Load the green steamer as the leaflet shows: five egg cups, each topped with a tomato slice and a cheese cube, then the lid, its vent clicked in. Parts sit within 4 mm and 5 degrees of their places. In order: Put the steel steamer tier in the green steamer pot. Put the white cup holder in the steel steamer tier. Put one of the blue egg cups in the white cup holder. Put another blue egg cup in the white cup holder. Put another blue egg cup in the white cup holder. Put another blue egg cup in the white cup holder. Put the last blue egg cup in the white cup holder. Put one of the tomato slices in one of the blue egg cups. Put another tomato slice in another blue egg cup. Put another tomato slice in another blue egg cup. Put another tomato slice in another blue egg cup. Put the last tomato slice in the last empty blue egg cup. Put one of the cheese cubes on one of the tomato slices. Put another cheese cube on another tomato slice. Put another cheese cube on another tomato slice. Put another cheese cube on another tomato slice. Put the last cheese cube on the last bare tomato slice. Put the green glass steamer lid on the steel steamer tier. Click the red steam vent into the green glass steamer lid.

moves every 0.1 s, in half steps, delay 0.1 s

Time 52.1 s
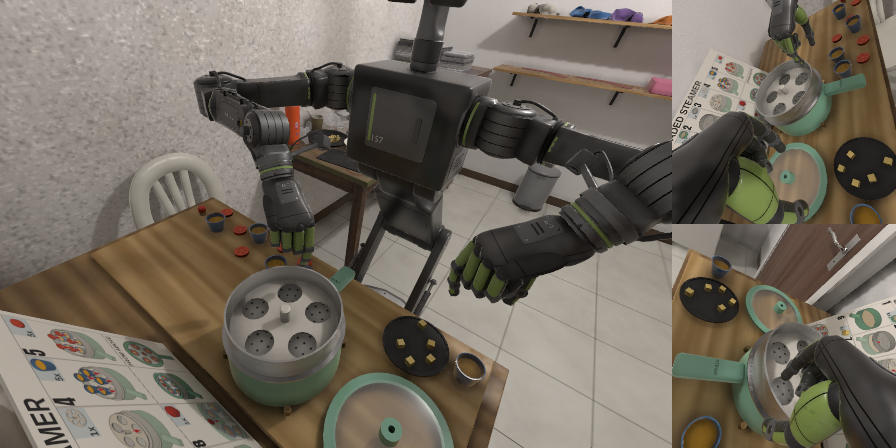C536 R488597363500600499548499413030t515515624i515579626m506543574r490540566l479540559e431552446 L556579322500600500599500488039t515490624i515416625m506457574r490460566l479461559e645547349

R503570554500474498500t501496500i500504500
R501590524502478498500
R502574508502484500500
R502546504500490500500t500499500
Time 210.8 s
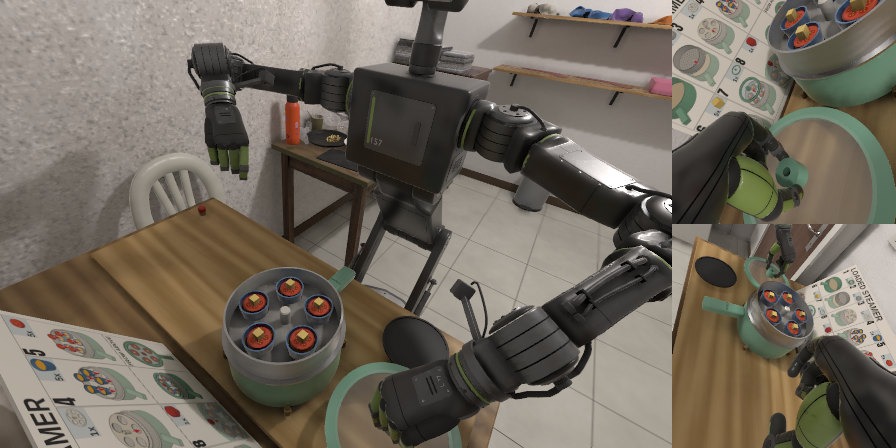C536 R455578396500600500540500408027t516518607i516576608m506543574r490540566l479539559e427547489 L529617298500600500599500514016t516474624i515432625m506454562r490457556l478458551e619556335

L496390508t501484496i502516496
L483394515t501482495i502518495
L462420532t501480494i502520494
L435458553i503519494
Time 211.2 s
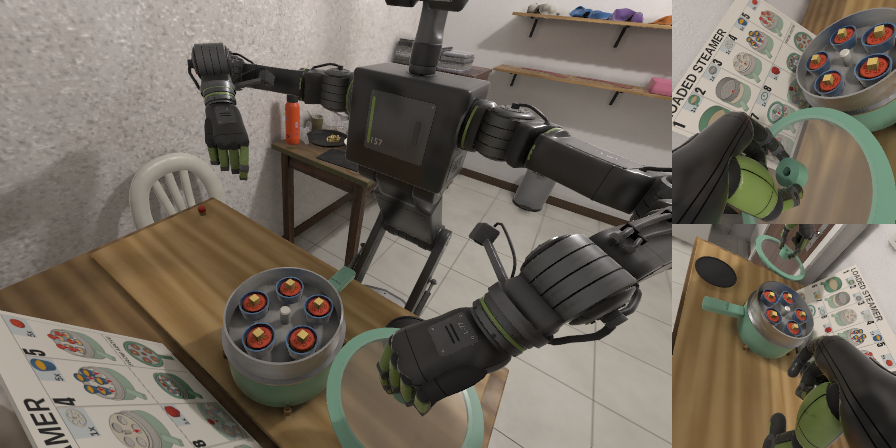C536 R455578396500600500540500408027t516518607i516576608m506543574r490540566l479539559e427547489 L528594299500600500599500514015t516474624i515432625m506454562r490457556l478458551e620548335

L419488566e451486486
L415498570e441484485
L417502570502500500500e437486487
L414500572
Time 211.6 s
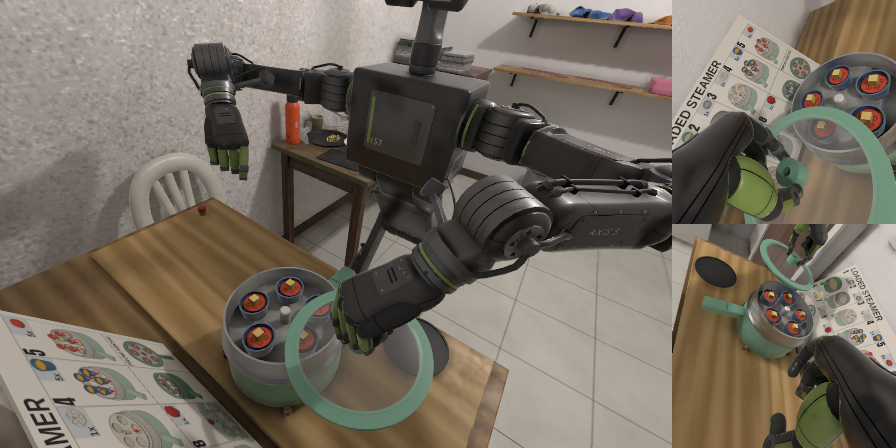C536 R454578396500600500540500408027t516518607i516576608m506543574r490540566l479539559e427547489 L512589312500600500599500514015t516473624i516433625m506454562r490457556l478458551e610544332

L419502568
L421502566
L433502557
L454500540
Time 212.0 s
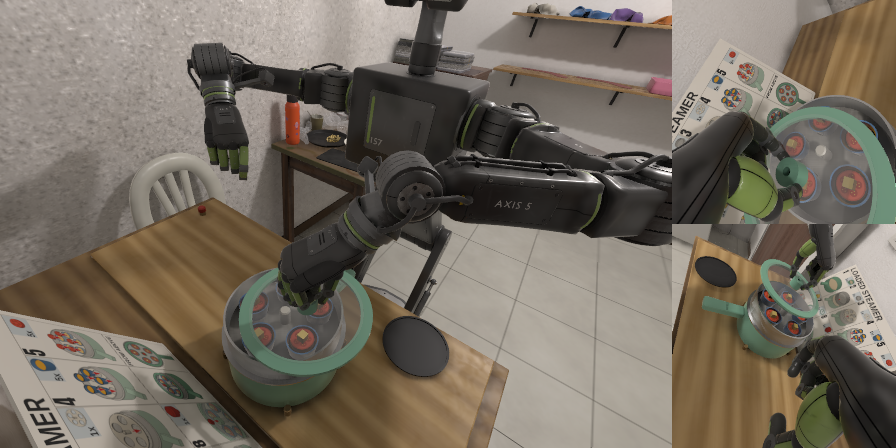C536 R454578396500600500540500408027t516518607i516576608m506543574r490540566l479539559e427547489 L493590327500600501599500514015t516473624i516433625m506454562r490457556l478458551e594542330

L475498523e470490503
Le488492501
L502496502
L504496500
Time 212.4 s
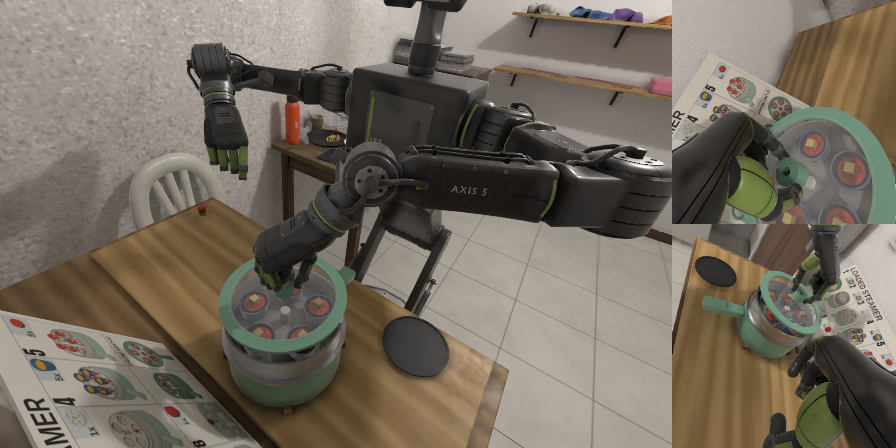C536 R454578396500600500540500408027t516518607i516576608m506543574r490540566l479539559e427547489 L486591333500600500599500514015t516473624i516433625m506454562r490457556l478458551e587541330

hold
hold
hold
L504496500
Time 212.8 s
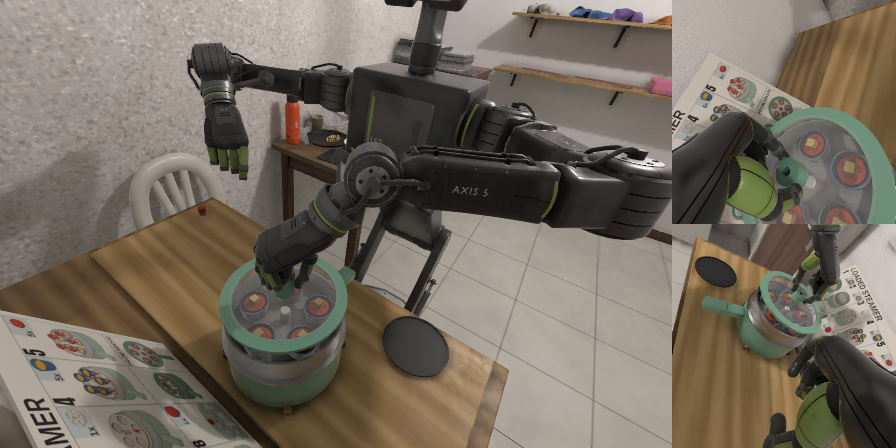C536 R454578396500600500540500408027t516518607i516576608m506543574r490540566l479539559e427547489 L486591333500600500599500514015t516473624i516433625m506454562r490457556l478458551e587541330

hold
hold
hold
L502508500
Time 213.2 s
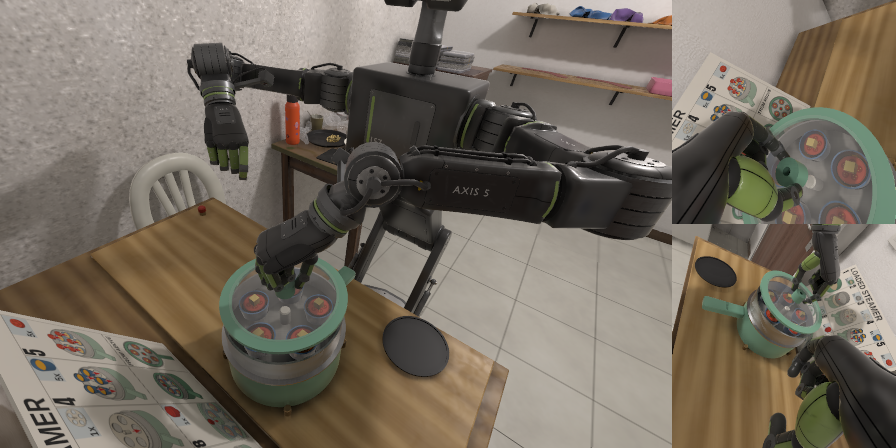C536 R454578396500600500540500408027t516518607i516576608m506543574r490540566l479539559e427547489 L486591333500600500599500514015t516473624i516433625m506454562r490457556l478458551e587541330

L502518498498500500500
L502522498
L502520500
L502518500
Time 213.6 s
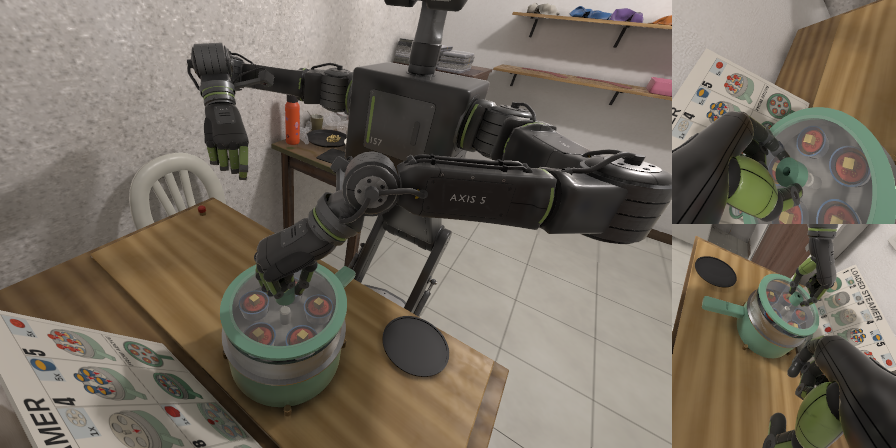C536 R454578396500600500540500408027t516518607i516576608m506543574r490540566l479539559e427547489 L486594332500600500599500514015t516473624i516433625m506454562r490457556l478458551e587543330

L502514500t501486496i502515496
L502508500t500495499i500505499
Lt500501500i500499500
Lt500503500i500497500
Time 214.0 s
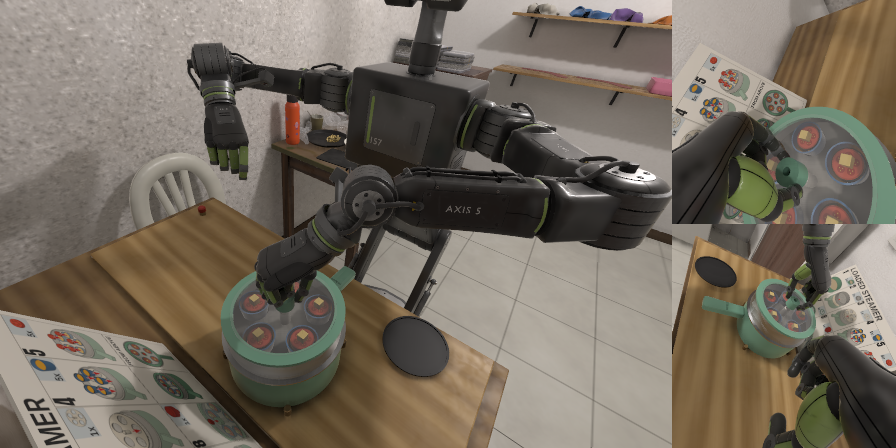C536 R454578396500600500540500408027t516518607i516576608m506543574r490540566l479539559e427547489 L486598332500600500599500514016t516474624i516432625m506454562r490457556l478458551e587545330

Lt500504500i501495500
Lt500506500i500494500m500501505r500502503l501502503
Lt499504500i499496500m500501506r500501503l501503504
Li499499500m500500506r500502506l500501504
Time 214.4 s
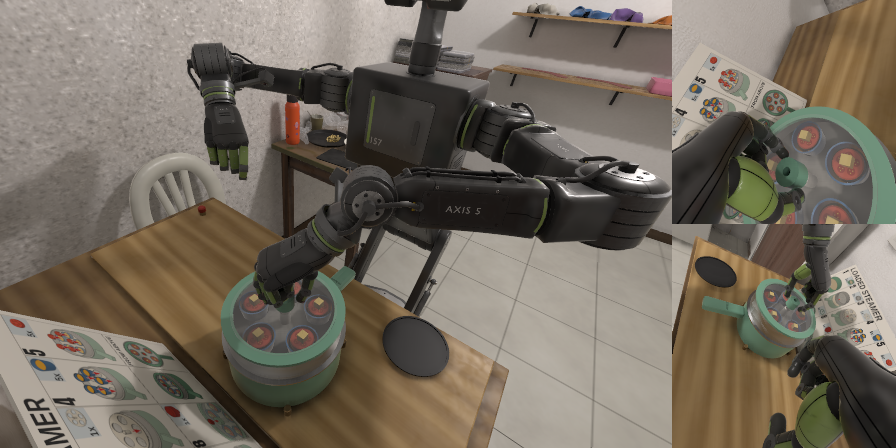C536 R454578396500600500540500408027t516518607i516576608m506543574r490540566l479539559e427547489 L486598332500600500599500514024t516479624i516426626m506455565r490458557l478459552e587545330

Lm500500506r500501504l501502503
Lm500501505l501502503
Lm500501504r500500502l501501503
Lr500500502l500500502
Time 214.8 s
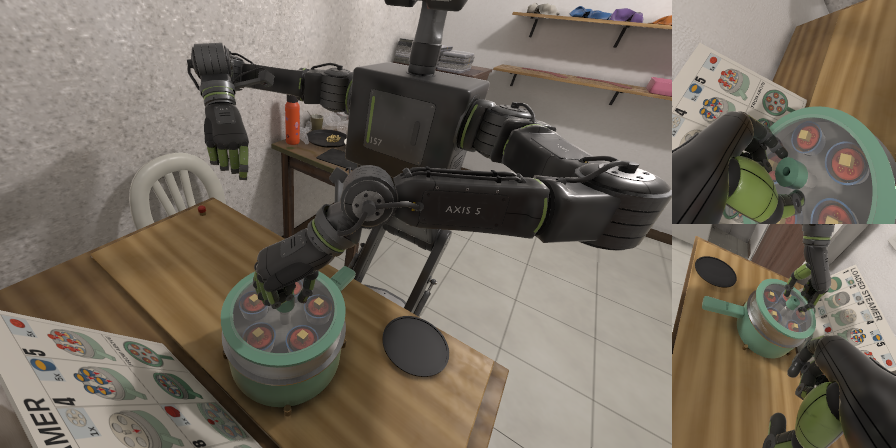C536 R454578396500600500540500408027t516518607i516576608m506543574r490540566l479539559e427547489 L486598332500600500599500514025t515481624i515426626m506456572r490459562l479462557e587545330

Lm500500501r500500502
Lm500500501r500500502l500500501
Rt501498504i499503506 Lr500500502l500500501
Rt502491512i498512514
Rt501481516i499523515
Rt497475512i500524509
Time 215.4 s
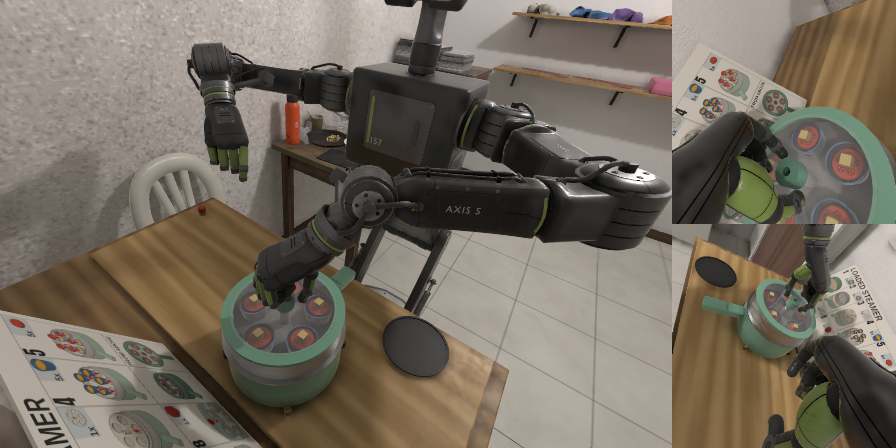C536 R454578396500600500540500408032t517515612i515581615m506543574r490540566l479539559e427547489 L486598332500600500599500514025t515481624i515426626m506456574r490459566l478461559e587545330

Rt498480504
Rt499490500i501506500
Rt500496499
hold
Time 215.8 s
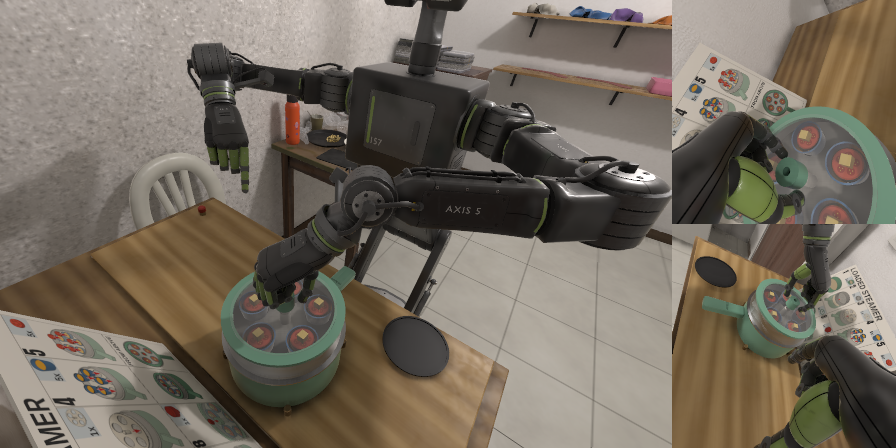C536 R454578396500600500540500408070t516490623i515605624m506543574r490540566l479539559e427547489 L486598332500600500599500514025t515481624i515426626m506456574r490459566l478461559e587545330

R502498502i500499500 L504494502
R496502506498502500500 L504480502
R491508514t500503501i500499500 L508464500
R483514521500502500500 L532450500500504500500
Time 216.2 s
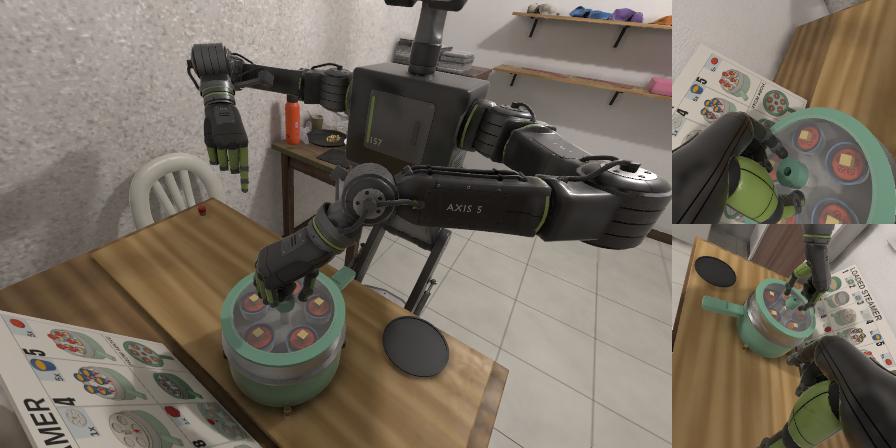C536 R454579396500600500539500408069t515488623i515601625m506543574r490540566l479539559e427547490 L486596332500600500599500514025t515481624i515426626m506456574r490459566l478461559e587544330

R477518527t500506501i500499500 L562442497500508500500
R470524535500502502500t500507502i500499500m500500499r500500499l500500499 L588452494500510500500e582482506
R464530540500504502500t500506500m500500501r499500500l500499500 L604468493500512500500
R460532542500504500500t500504500i500502499 L612476493502514500500
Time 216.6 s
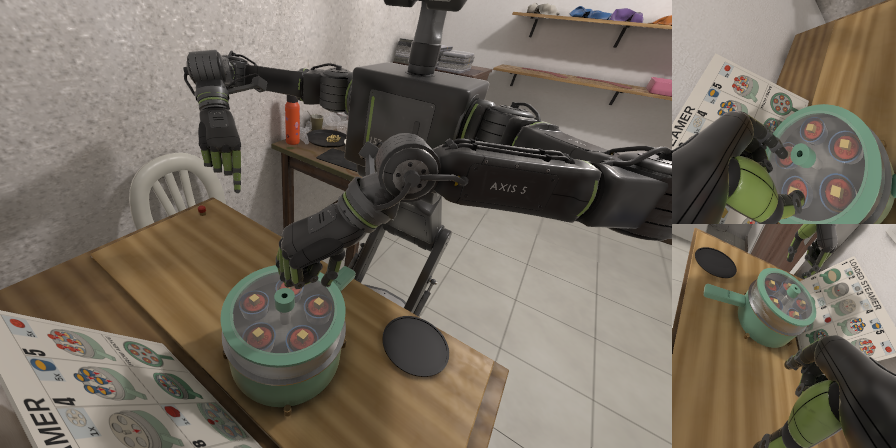C536 R448583402500600499538499407060t515494625i515595627m506543574r490540566l479539559e429549498 L498586331500600499600500509025t515481624i515426626m506456574r490459566l478461559e599540331

R458532542500504500500t500507499i500498498m500500501l500500501 L611474491502514500500
R458534542500504500500t500503499i500497498 L611476491500514498500
R458534544500504500500t500504500 L609478491500514498500
R458532544500504500500t500505500 L604478493502514498500
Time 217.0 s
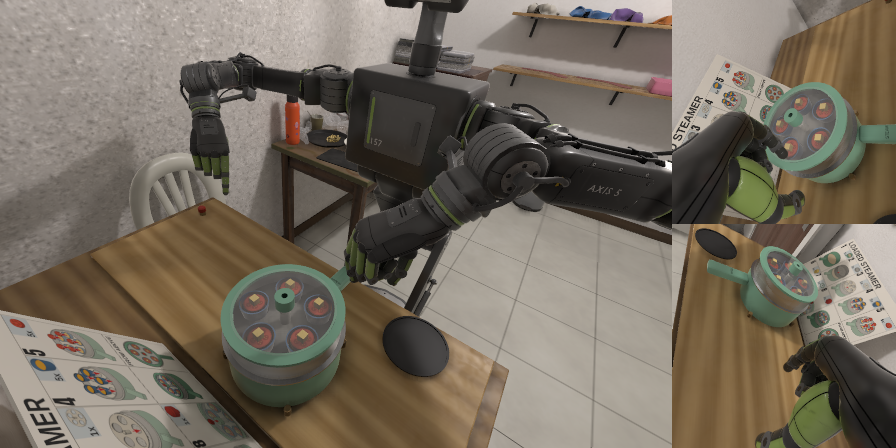C536 R439591412500600499535499406050t515502624i516591626m506543575r490540566l479539560e433551509 L522580329499600499600501499025t515481624i515426626m506456574r490459566l478461559e621542335

R458532544502504500500t500506500i500495500 L600478495502514498500e572502540
R460534542502504502500 L578482496500510498500e551504530
R458534542500504502500t500505500i500494500 L550488496500508498500e529502519
R456534544500504500500t500505500i500495500 L524496497e514502509
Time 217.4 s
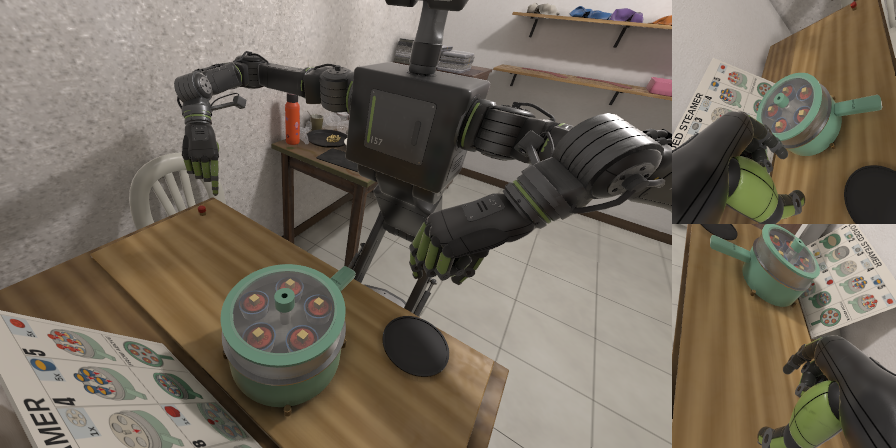C536 R429599421500600500532500405043t515507624i516586625m506543575r490540566l479539560e437550516 L542575327499600500599501490025t515481624i515426626m506456574r490459566l478461559e636544343

R456532544500504500500t500510500i500490500
R456534544500504500500t500503500i500496500m500500499l500500499
R458534544500504500500t500504500i500496500m500500497r500500497l500500497
R460536542500504500500t500507500i500495500m500501500r501500500l501500500
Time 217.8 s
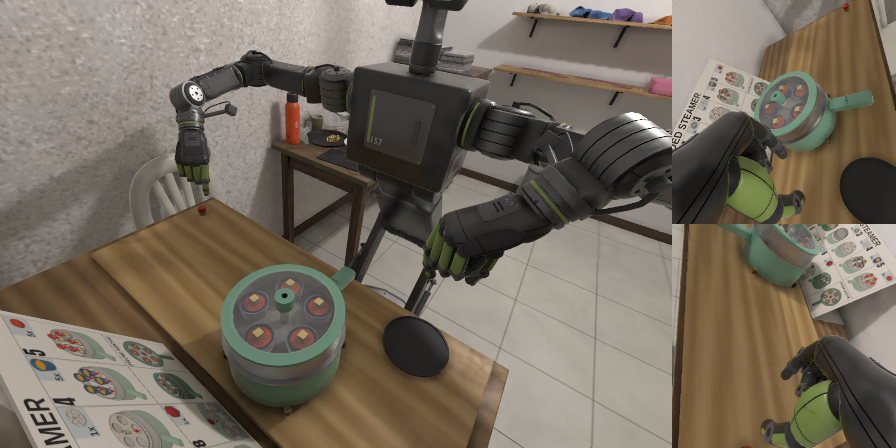C536 R419607431500600500529500404031t515515624i516578625m506543575r490540566l478539560e440550521 L545575327500600500599500488025t515481624i515426626m506456574r490459566l478461559e638544344

R464538538500504502500t500509500m500500501l501500501
R475540529500504502500t500504500i500495500r500500502
R487540515t500503500i500496500
R496532506500502500500
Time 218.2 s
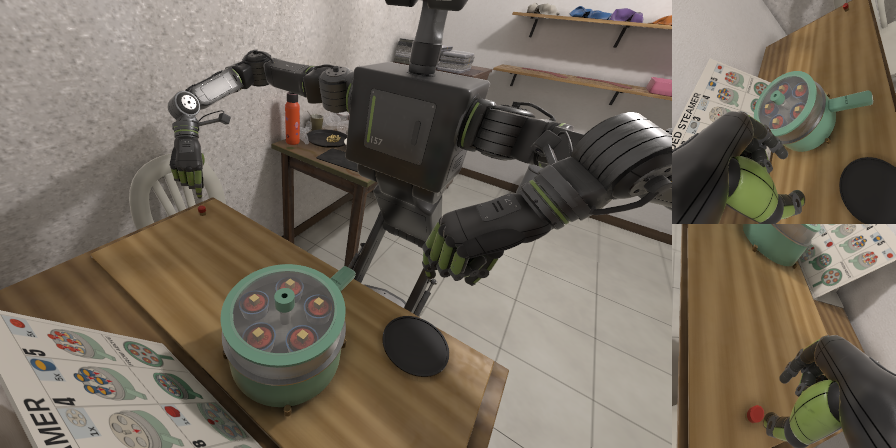C536 R411616439500600499526499404021t515522624i516573625m506543574r490540566l479539560e442549523 L545575327500600500599500488025t515481624i515426626m506456574r490459566l478461559e638544344

R500518500t500505499i500495499m500500497r500500497l500500498
Rt500501500i500498500m500500499r500500499l500499500
R502500500t500504499i500495499m500500498r500501498l500500498
Rt500501500i500499500m500500501r500500501l500500501
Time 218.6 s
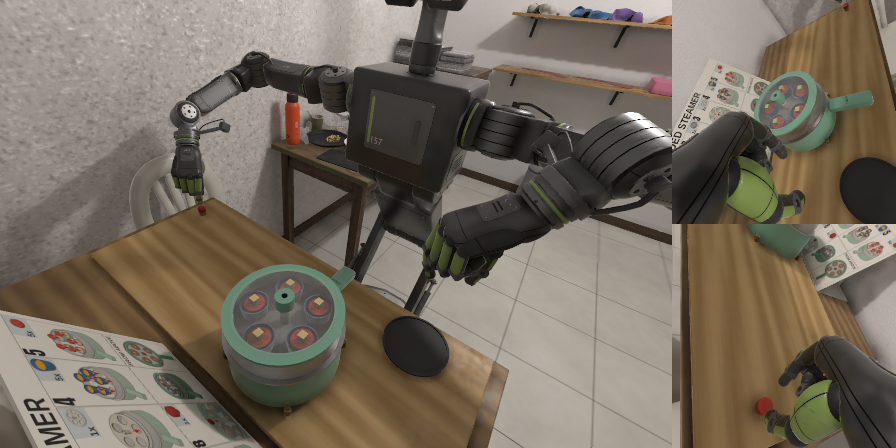C536 R411621439500600499525499403016t515525624i516568625m506543573r490540565l479539559e441550522 L545575327500600500599500488025t515481624i515426626m506456574r490459566l478461559e638544344

Rt499499500i499502500m500500502
hold
Rr500500501
R504496500
hold
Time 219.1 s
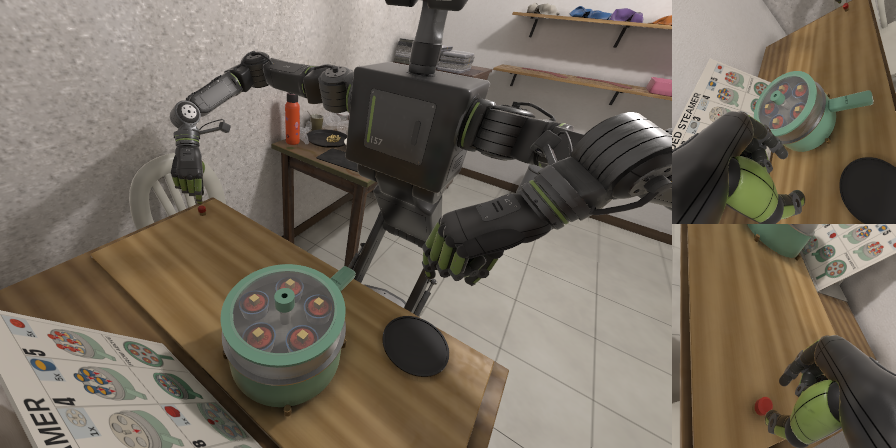C536 R411621439500600499525499403018t515524624i515570625m506543574r490540566l479539559e441550522 L545575327500600500599500488025t515481624i515426626m506456574r490459566l478461559e638544344

hold
hold
R498508500
R496520502502500500500
R496530502 L502500502
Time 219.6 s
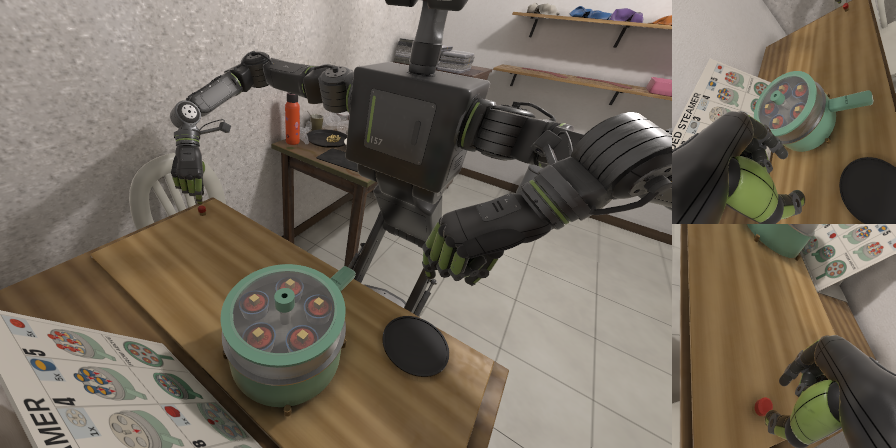C536 R411622439500600499525499403018t515524624i515570625m506543574r490540566l479539560e441550522 L545575327500600500599500488025t515481624i515426626m506456574r490459566l478461559e638544344

R496534502
R500530502
R500522502
hold
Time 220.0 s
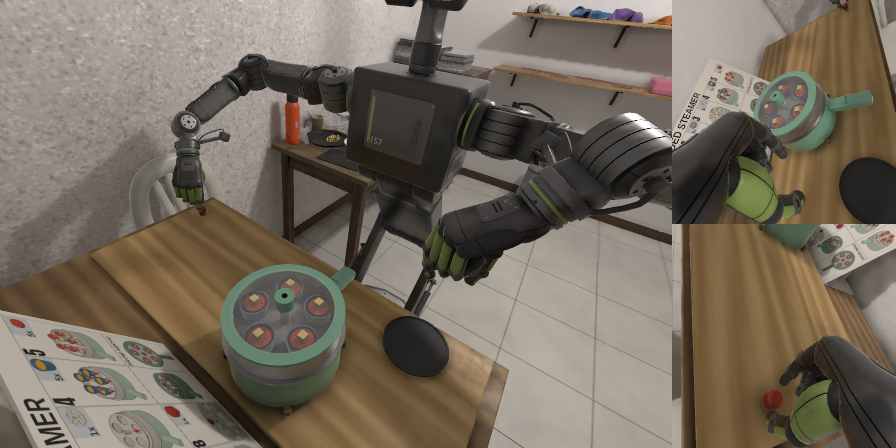C536 R410629440500600500525500403018t515524624i515570625m506543574r490540566l479539560e439552520 L545575327500600500599500488025t515481624i515426626m506456574r490459566l478461559e638544344

R502500500
R502498500
Rt500504500i500496500
hold
Rt500504500i500496500
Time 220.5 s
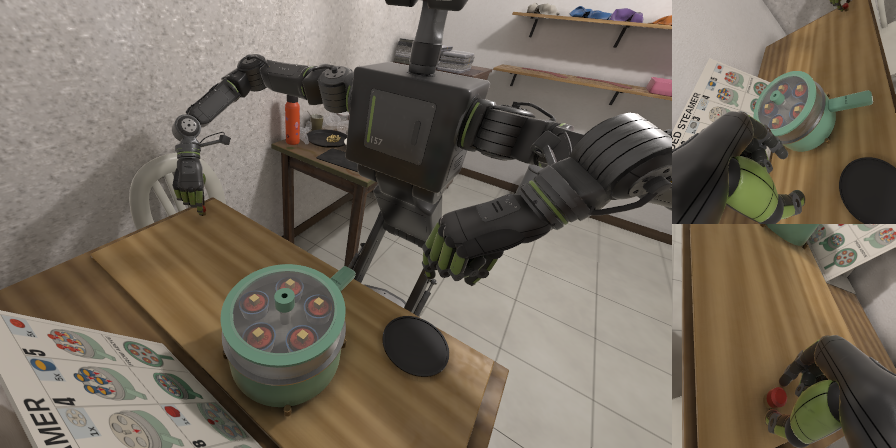C536 R410630440500600500525500403015t515525624i515568625m506543574r490540566l479539560e439552519 L545575327500600500599500488025t515481624i515426626m506456574r490459566l478461559e638544344

Rt500503500i500496500
Rt500503500i500496500
Rt500503500i500496500
Rt500503500i500495500
Rt501504499i501495498m500500499r500500499
Rt501511497i502489496m500500497r500500497l500500497
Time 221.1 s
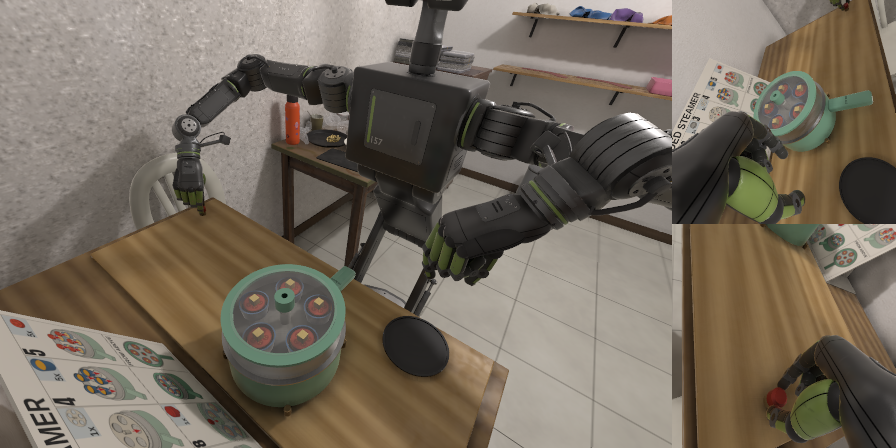C536 R410630440500600500525500403009t515529624i515563626m506543574r490540566l479539560e439552519 L545575327500600500599500488025t515481624i515426626m506456574r490459566l478461559e638544344

Rt502516495i503484494l501500497
Ri502485495m500500497r500500497
Rt501516495m500500497r500500497l501501497
Rm500500497
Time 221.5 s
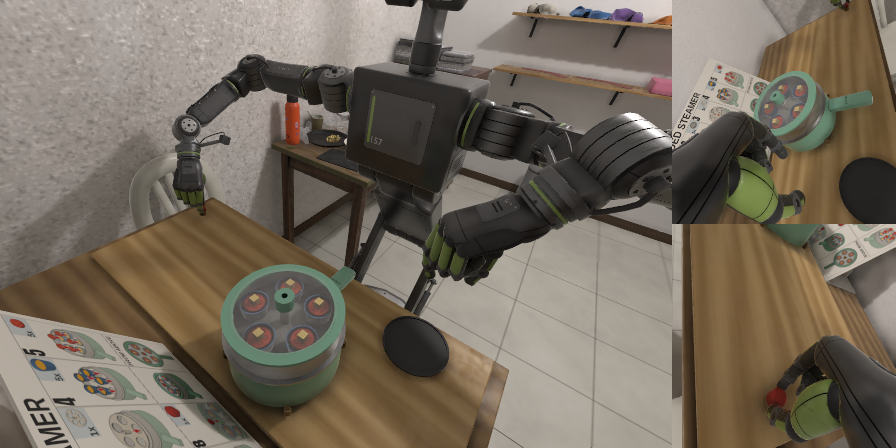C536 R410630440500600500525500403007t515530624i516562625m506543572r490540563l479539557e439552519 L545575327500600500599500488025t515481624i515426626m506456574r490459566l478461559e638544344

Rm500500497r500500497
Rm500500497r500500497l500500498
R502490500
R502474500m500500497r500501498l500500498
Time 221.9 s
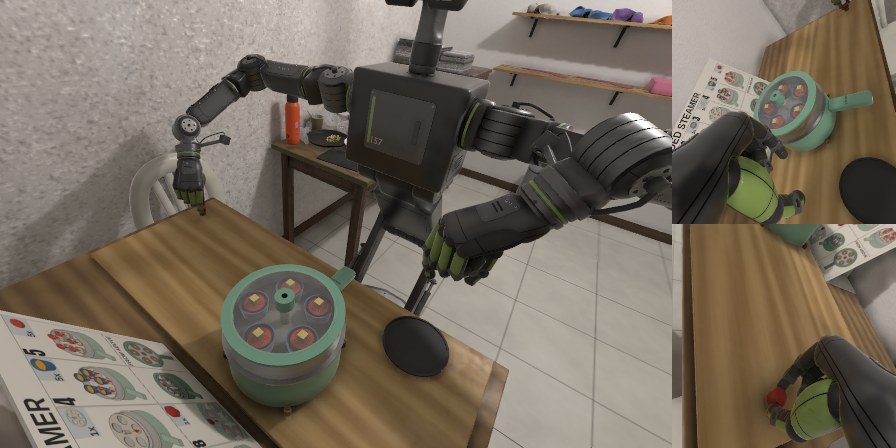C536 R410630440500600500525500403007t515531624i515562625m507544567r490540559l479540554e439552519 L545575327500600500599500488025t515481624i515426626m506456574r490459566l478461559e638544344

R506450496
R513426489m500500497r500501498l500501499
R526424469
R543440442
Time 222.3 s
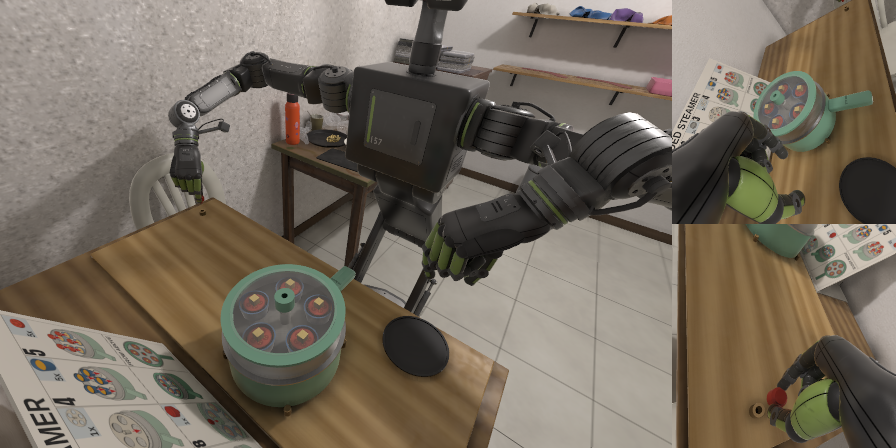C536 R411618437500600500525500403007t515531624i515562625m507544564r490541557l478541552e440550521 L545575327500600500599500488025t515481624i515426626m506456574r490459566l478461559e638544344

R556454423m500501499r499501499l500501499
R560462419
R560462419 L502498500
R562462419r500502500e471506447
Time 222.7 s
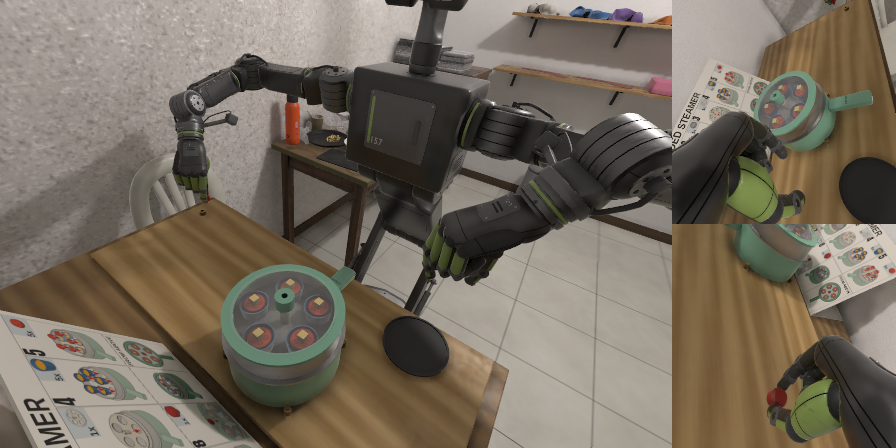C536 R423609421500600501525501403007t515531624i515562625m507545563r490542556l478542551e437552516 L545575327500600500599500488025t515481624i515426626m506456574r490459566l478461559e638544344

R562462421498500498500e471502441
R562462419e471498431
R560462421
R560460419
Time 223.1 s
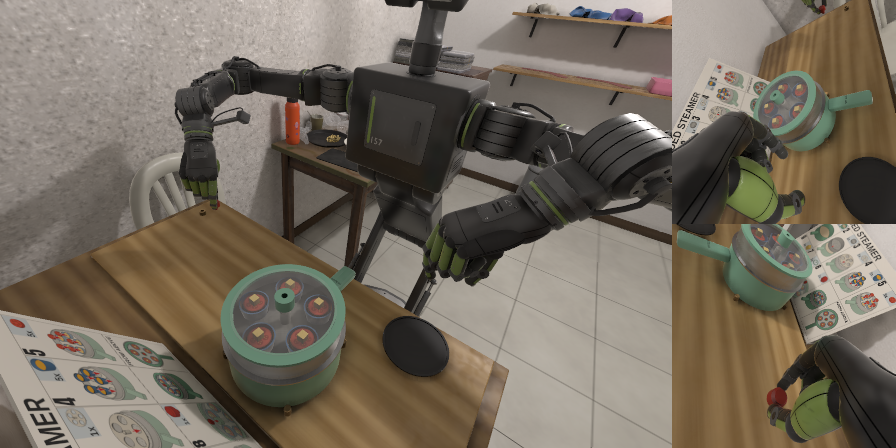C536 R436601402500600500525500403007t515531624i515562625m507545563r490543556l478542551e430553503 L545575327500600500599500488025t515481624i515426626m506456574r490459566l478461559e638545344

R562462421
R562464421
R560462421
R560462421e497482400
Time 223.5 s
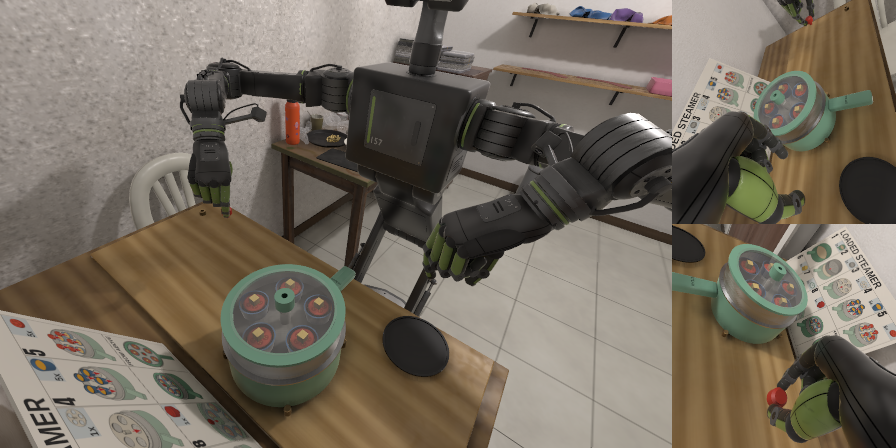C536 R449593384500600500525500403007t515531624i515562625m507545563r490543556l478542551e426552483 L545575327500600500599500488025t515481624i515426626m506456574r490459566l478461559e638544344

R560464421e507476400
R560470419
R562480419
R562488417
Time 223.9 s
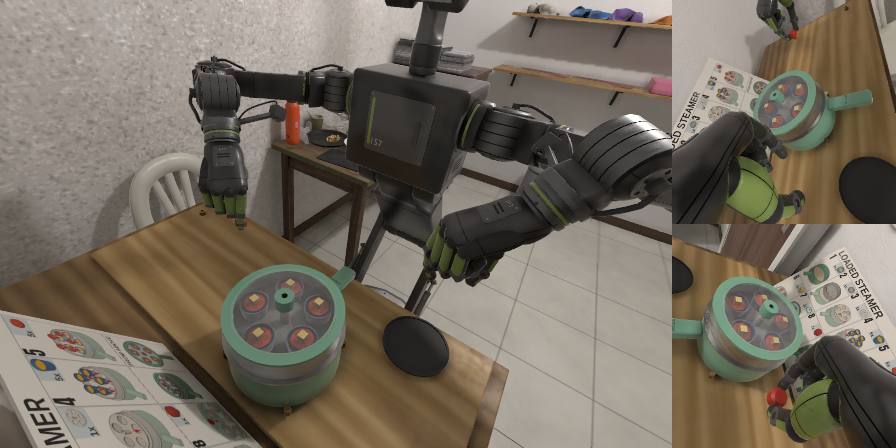C536 R462586365500600500525500403007t515531624i515562625m507545563r490543556l478542551e427548461 L546575327500600500599500488025t515481624i515426626m506456574r490459566l478461559e638545344

R562498415
R562504417e541490408
R562506417
R558504421
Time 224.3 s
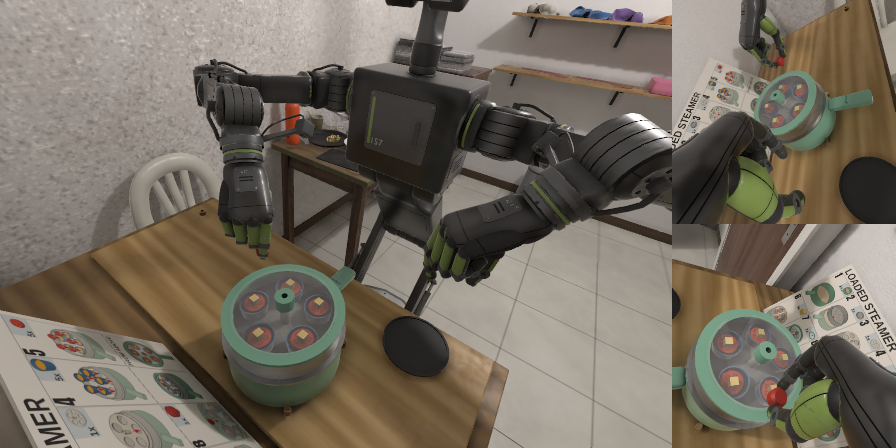C536 R476586346500600501525501403007t515531624i515562625m507545563r490543556l478542551e434546440 L546575326500600500599500488025t515481624i515426626m506456574r490459566l478461559e638544344

R549506434498498500500
R534502456
R517500477
hold
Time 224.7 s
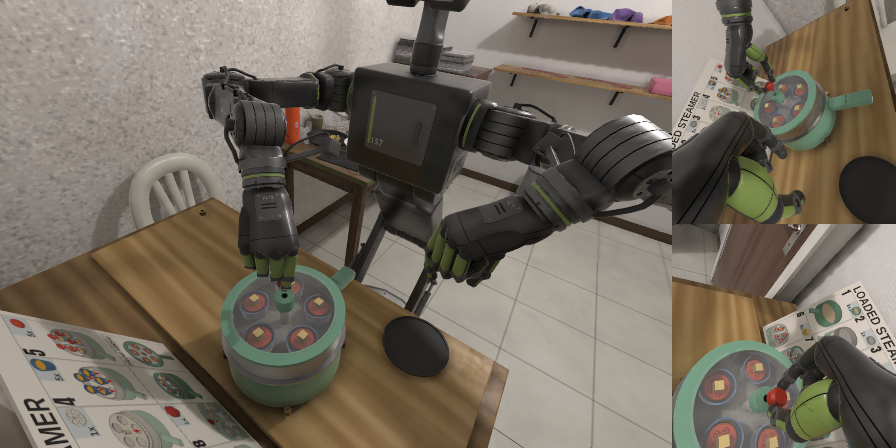C536 R486587332500600500526500404007t515531624i515562625m507545563r490543556l478542551e444546424 L546575326500600500599500488025t515481624i515426626m506456574r490459566l478461559e638544344

R500498502
hold
hold
hold
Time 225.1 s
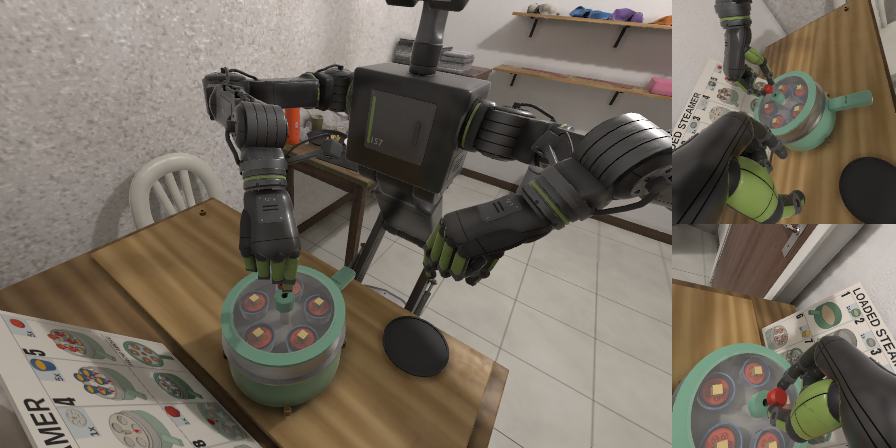C536 R486587332500600500526500403007t515531624i515562625m507545563r490543556l478542551e445546423 L545575327500600500599500488025t515481624i515426626m506456574r490459566l478461559e638544344

R500498504
R498498506
hold
hold
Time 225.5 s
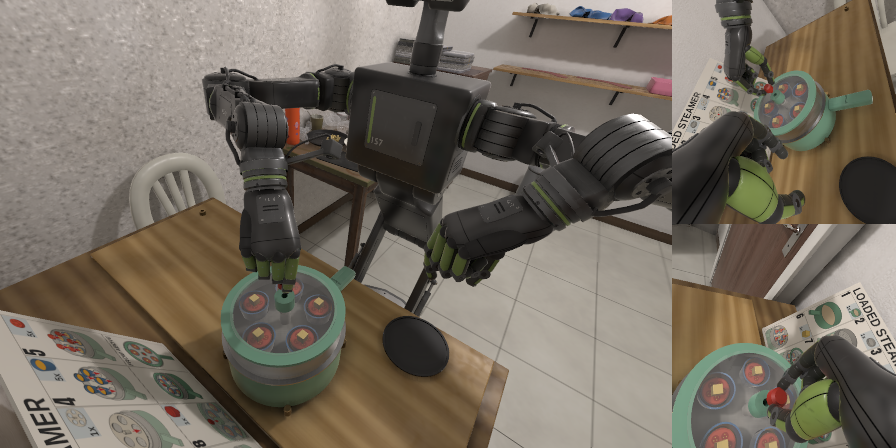C536 R486587332500600500526500403007t515531624i515562625m507545563r490543556l478542551e445546424 L546575326500600500599500488025t515481624i515426626m506456574r490459566l478461559e638544344

hold
R500508502
R498518500
R498518500
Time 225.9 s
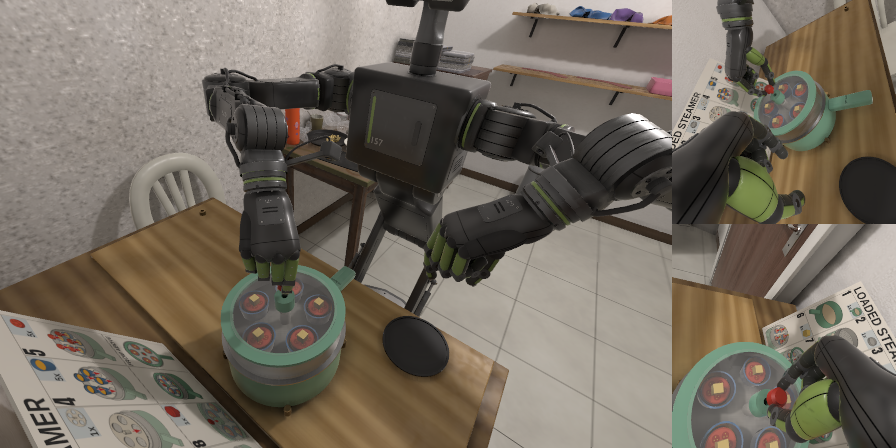C536 R486589332500600500526500403007t515531624i515562625m507545563r490543556l478542551e445547424 L546575327500600500599500488025t515481624i515426626m506456574r490459566l478461559e638544344

R500514502
R500512504
R500512504
R500510504
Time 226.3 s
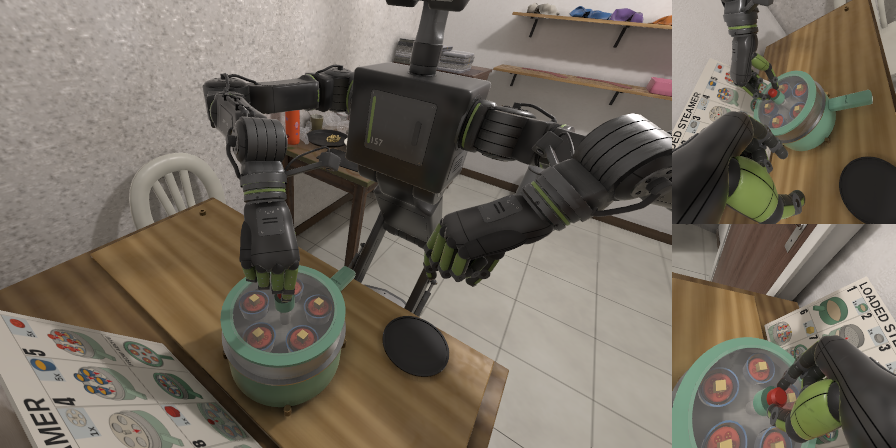C536 R486592331500600500526500403007t515531624i515562625m507545563r490543556l478542551e445549423 L546575326500600500599500488025t515481624i515426626m506456574r490459566l478461559e638544344

R500508504
R500508504
hold
hold
R498498502
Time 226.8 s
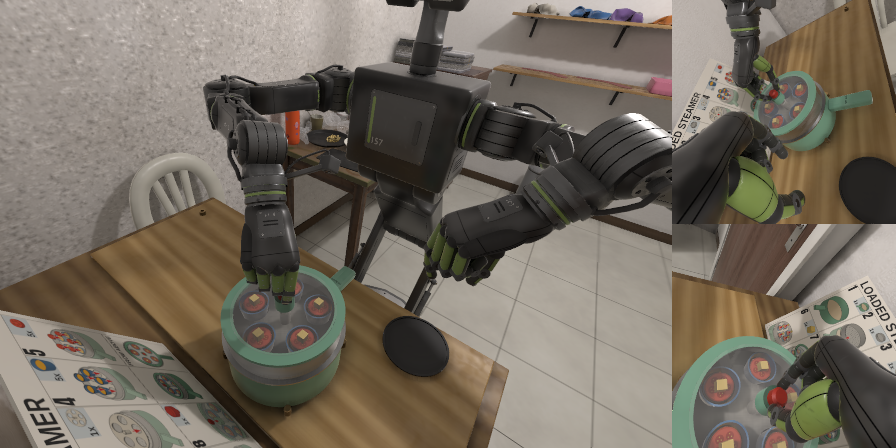C536 R486593332500600499526499403007t515531624i515562625m507545563r490543556l478542551e444550424 L546575327500600500599500488025t515481624i515426626m506456574r490459566l478461559e638544344

R498490502
R498490502
hold
hold
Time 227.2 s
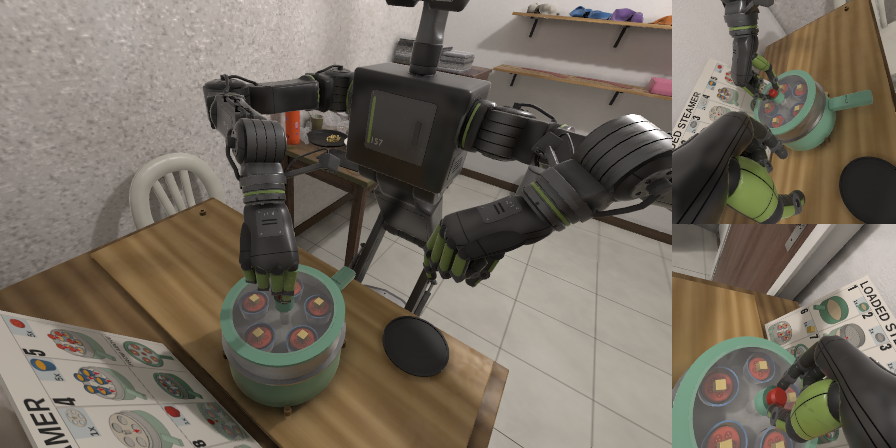C536 R486593331500600500526500403007t515531624i515562625m507545563r490543556l478542551e445549423 L546575326500600500599500488025t515481624i515426626m506456574r490459566l478461559e638544344

hold
R502498504
R502500506t501512497i502488497
Rt500504499i500496499
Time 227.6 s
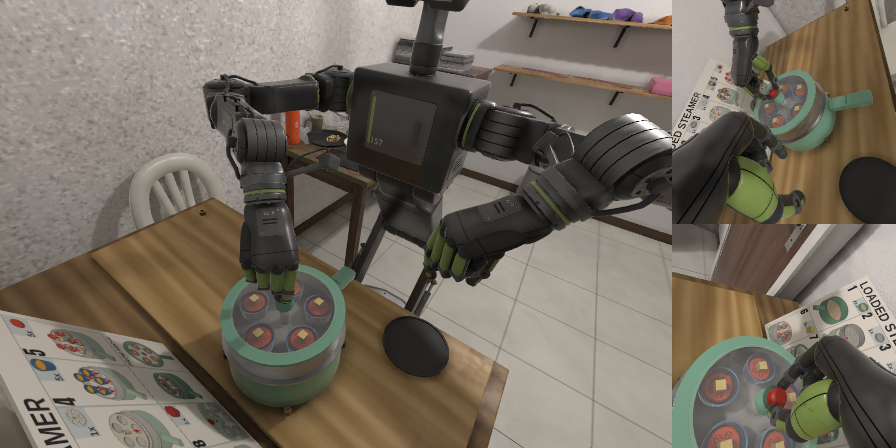C536 R486593332500600500526500403007t515531624i515562625m507545563r490543556l478542551e445549424 L546575326500600500599500488025t515481624i515426626m506456574r490459566l478461559e638544344

Rt500499500i500501500
Rt500497500i500503500
Rt500496500i500503500
hold
Ri500502500m500499503r500498502l500499502
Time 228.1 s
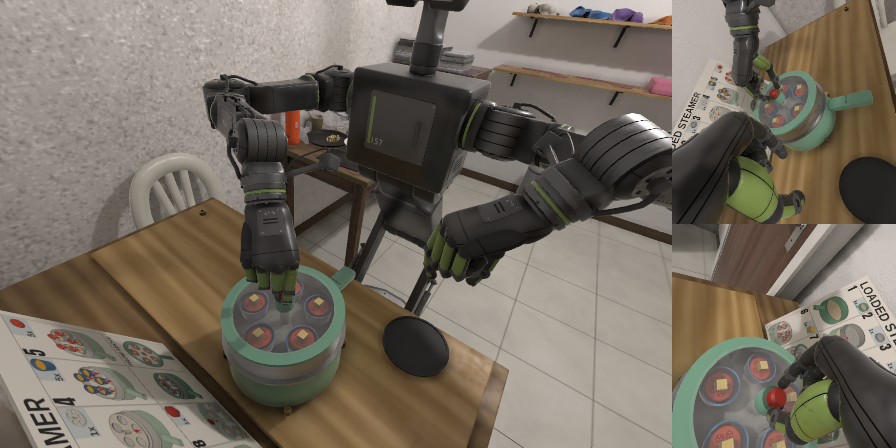C536 R486593332500600500526500403013t515527624i515566625m507545563r490543556l478542551e444549424 L546575327500600500599500488025t515481624i515426626m506456574r490459566l478461559e638544344

Rt500499500i500502500m500499507r500499503l500499503
Rt500499500i500502500m500498507r500498506l501498506
Rm499500507r500500504l500499504
Rr500500504l500500503
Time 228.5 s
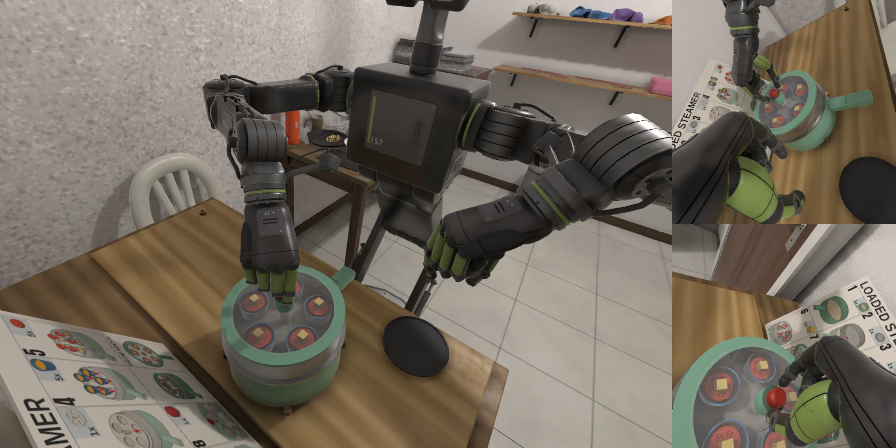C536 R486593332500600500526500403014t515526624i515568625m507543570r490541561l478540555e444549424 L546575326500600500599500488025t515481624i515426626m506456574r490459566l478461559e638544344

Rm500501503r500500502l500500502
Rr500500502
R500496502m500500502r500500502
R500480502l501500501e504484494
R498460508t501498501i500501500r500499501
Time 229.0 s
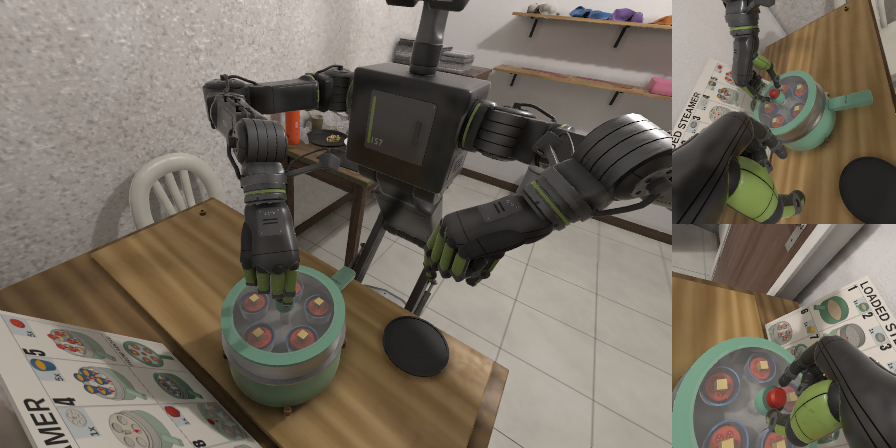C536 R486593332500600500526500403015t515526624i515569625m506543573r490542564l478540558e444549424 L546575327500600500599500488025t515481624i515426626m506456574r490459566l478461559e638544344

R486450533500498500500r500499501
R475450563500496500500i500502500l500499501
R464460584500494500500t500499500
R459474598502494500500t500498500i500502500
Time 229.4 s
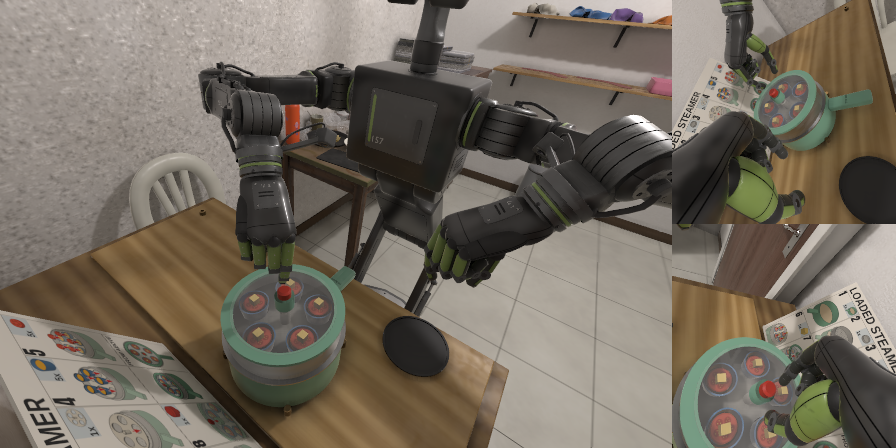C536 R483583338500600500528500404018t515524625i515570625m506543574r490541566l479539559e440544429 L546576326500600500599500488025t515481624i515426626m506456574r490459566l478461559e638544345

R457480602502494500500e456494586
R457482602500492500500t500498500i500502500e462494590
R459482602502492500500
R459480600502492500500t500498500i500502500
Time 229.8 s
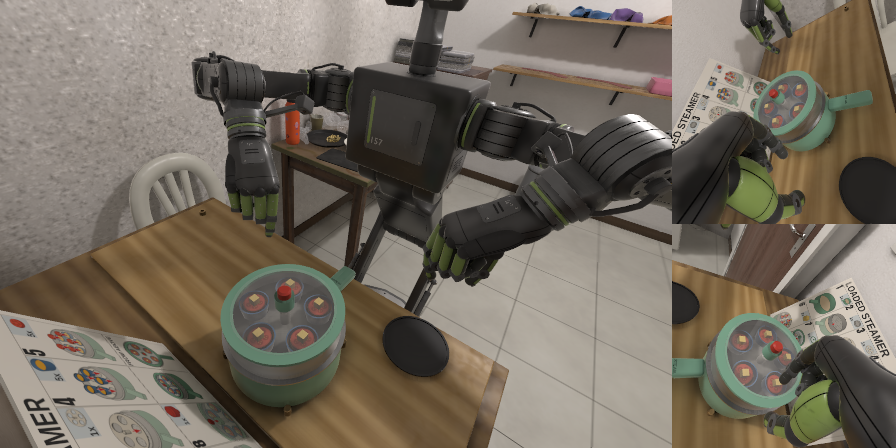C536 R474579360500600499532500405021t515522625i515572626m506543574r490540566l478539560e430543449 L546575327500600500599500488025t515481624i515426626m506456574r490459566l478461559e638544345

R459484600502492500500
R461486594502492500500t500498500
R470488573
R480490547
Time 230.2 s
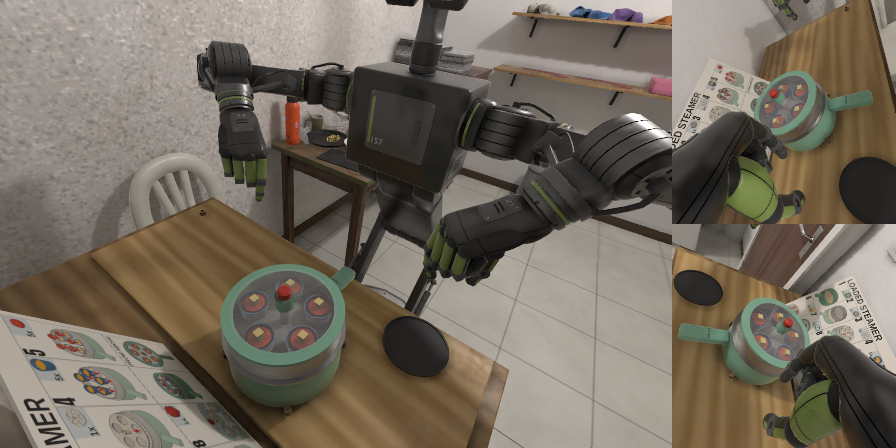C536 R465575381499600500538500407023t515520625i516574626m506543574r490540566l478539560e426545471 L546575327500600500599500488025t515481624i515426626m506456574r490459566l478461559e638544345

R491496522502498498500
R498498506
hold
hold
